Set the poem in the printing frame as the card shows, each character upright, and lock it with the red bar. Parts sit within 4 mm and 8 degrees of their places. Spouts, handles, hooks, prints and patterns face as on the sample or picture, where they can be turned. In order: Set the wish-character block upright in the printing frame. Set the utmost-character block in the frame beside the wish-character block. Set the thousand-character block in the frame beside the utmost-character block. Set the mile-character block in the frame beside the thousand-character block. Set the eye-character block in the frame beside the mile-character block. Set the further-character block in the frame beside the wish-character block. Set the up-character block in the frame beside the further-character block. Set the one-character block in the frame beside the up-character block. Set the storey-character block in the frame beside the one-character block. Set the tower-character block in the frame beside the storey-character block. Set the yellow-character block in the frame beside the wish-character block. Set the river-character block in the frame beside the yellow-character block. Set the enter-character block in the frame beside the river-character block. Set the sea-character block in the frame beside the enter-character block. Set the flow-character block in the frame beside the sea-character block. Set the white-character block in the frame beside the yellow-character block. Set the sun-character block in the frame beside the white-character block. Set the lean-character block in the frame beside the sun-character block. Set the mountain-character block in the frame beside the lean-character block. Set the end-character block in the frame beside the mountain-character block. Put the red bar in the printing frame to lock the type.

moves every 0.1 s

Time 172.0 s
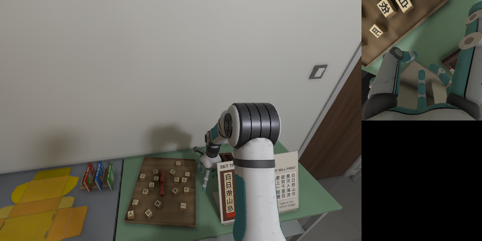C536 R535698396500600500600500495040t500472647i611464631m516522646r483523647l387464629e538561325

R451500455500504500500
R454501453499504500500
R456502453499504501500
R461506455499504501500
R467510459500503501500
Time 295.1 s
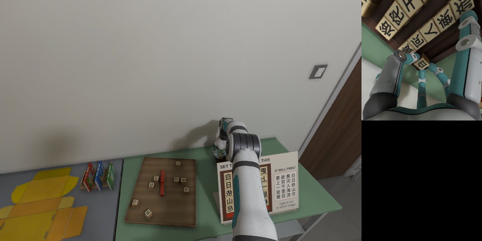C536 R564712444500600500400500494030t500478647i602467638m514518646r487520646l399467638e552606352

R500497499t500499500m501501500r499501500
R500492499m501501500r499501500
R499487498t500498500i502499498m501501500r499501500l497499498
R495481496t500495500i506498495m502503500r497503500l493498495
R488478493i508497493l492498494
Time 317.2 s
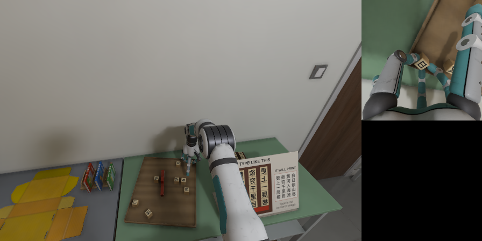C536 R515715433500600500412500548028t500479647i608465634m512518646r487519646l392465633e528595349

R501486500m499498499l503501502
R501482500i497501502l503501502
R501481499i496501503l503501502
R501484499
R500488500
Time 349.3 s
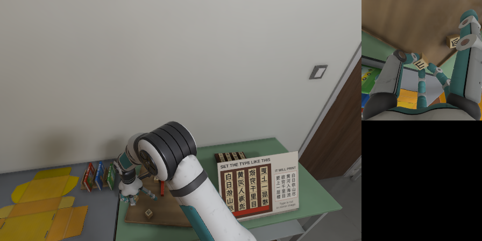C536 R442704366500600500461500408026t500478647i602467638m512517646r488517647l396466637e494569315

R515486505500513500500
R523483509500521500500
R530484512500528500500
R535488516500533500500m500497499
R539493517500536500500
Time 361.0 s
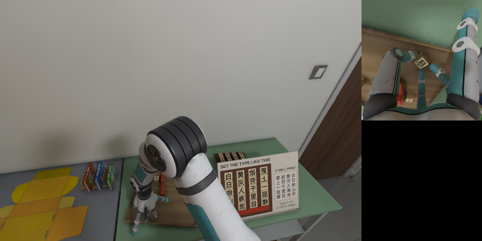C536 R461714353500600500427500569039t500472647i606466636m516522647r484522647l394466635e498565313

R501502499
Rt500505500m497495500r503496500
Rt500502499m499498499r501499499
R501499500t500502499m499499499r501499499l496498496
Ri499500501
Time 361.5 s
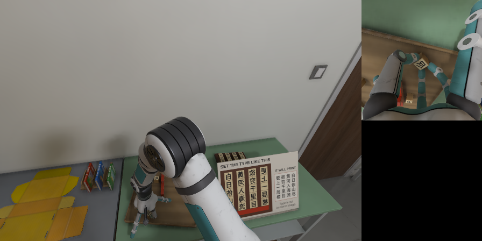C536 R461715353500600500427500569029t500478647i612463630m513518647r487519646l392465634e498566314

Rr500499500l497499497
hold
Ri499501501
hold
Rt500503499m499498499r501498499l497499497
Ri498501502l498499498
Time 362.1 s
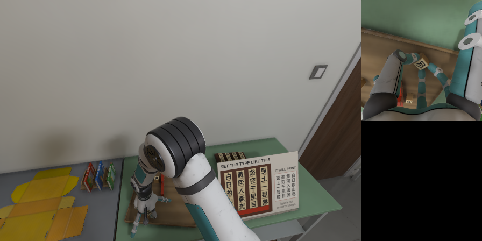C536 R461715353500600500427500569029t500478647i611464631m513518647r486519647l393465634e498566314

Ri496501503m499497499r502497499l499500499
R501496499t500503499l499500499
R501493499i497501502l499500499
R501488499t500504498i495501503r501498499
R501484499
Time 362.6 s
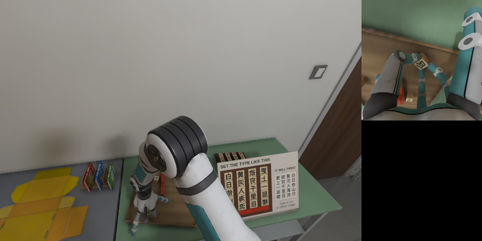C536 R461712353500600500427500569028t500479647i605466635m513517646r487518646l396466637e499564312

R501482500
R501483500
R501486499i499501501l497499498
R501491499
hold
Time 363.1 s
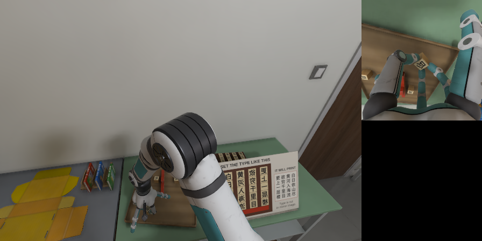C536 R461705353500600500427500569028t500479646i602467637m513518647r487519646l395466636e502560309

R501498500
hold
hold
R502498500
R505496501500502500500
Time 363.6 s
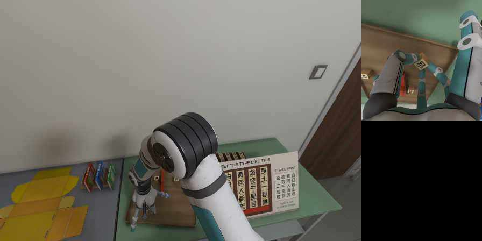C536 R461705353500600500427500569028t500479646i602467638m513518647r487519646l393465635e502560309

R513490506500507500500
R521485511501512501500
R532483518501519501500
R542485523500525500500
R550489528500530500500
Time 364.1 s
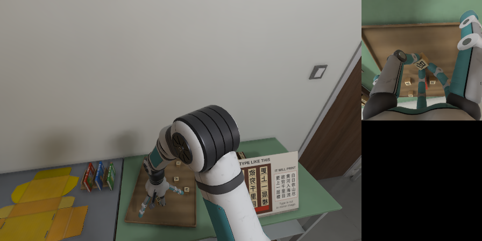C536 R476698363499600500454500589028t500479646i602467638m513518647r487519646l393465635e511556309

R555494531500533500500
R557497532500535499500
R557499532500535499500
R557499532500534500500
R557499532500534500500
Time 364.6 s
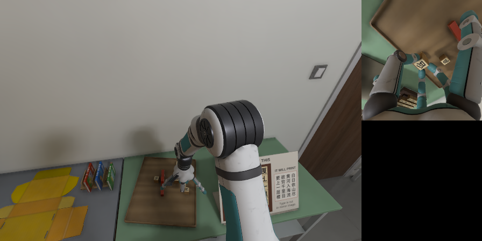C536 R506697380499600500516500599028t500479646i602467638m513518647r487519646l393465635e524556316

R557499532500535499500
R557500532500535499500
R557499532500534499500
R557499532501534500500
R556499532501534500500
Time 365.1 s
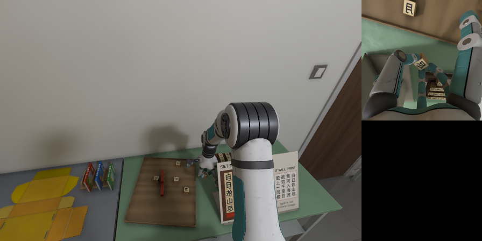C536 R533697396499600500568501574028t500479646i602467638m513518647r487519646l393465635e537561325

R556500532500534499500
R555501531500534499500
R552503529501532499500
R545506525501527500500
R536510520500522500500
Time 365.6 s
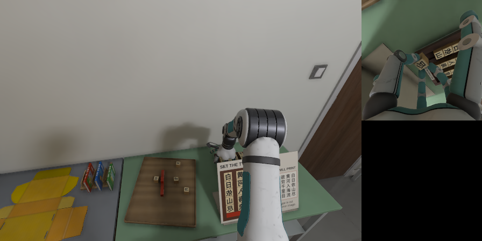C536 R562699413499600500598501519028t500479646i602467638m513518647r487519646l393465635e549571334

R525513514500516499500
R515515508501509499500
R506514503501504500500t500503499m498498499r501497498
R502513500
R500511500
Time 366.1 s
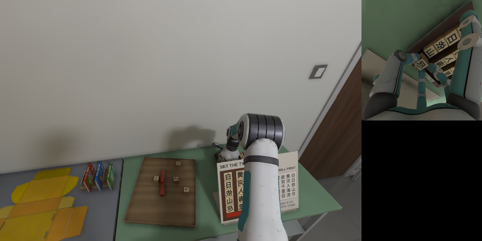C536 R568706417499600500600501507027t500479647i602467638m512518647r487518646l393465635e553579339

R500508499
R500504499
R500501499
hold
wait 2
Rm500497499r500498500
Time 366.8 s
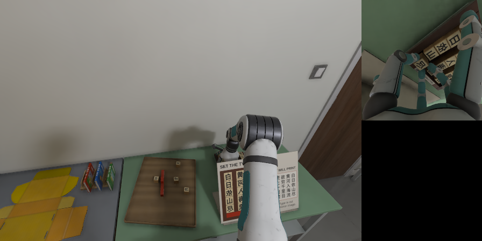C536 R568709417500600500600500507027t500479647i602467638m512518646r487518646l393465635e554580340

hold
R499499499
hold
hold
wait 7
R500499499500499500500
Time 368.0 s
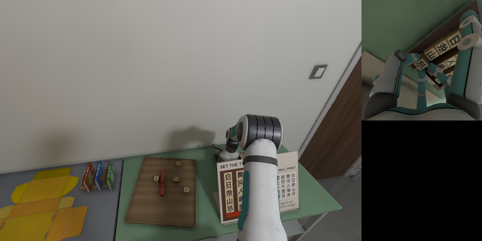C536 R568709416500600500600500507027t500479647i602467638m513517646r487518646l393465635e553580340

R500500499500498500500
R500502499
R500504499
R500505500
R500505500
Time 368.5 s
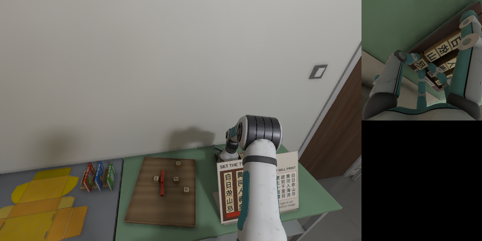C536 R568711417500600500600500509027t500479647i602467638m513517646r487518646l393465635e554581341

R500503500
R500501501
R500500502
hold
Rt500504498m501498500
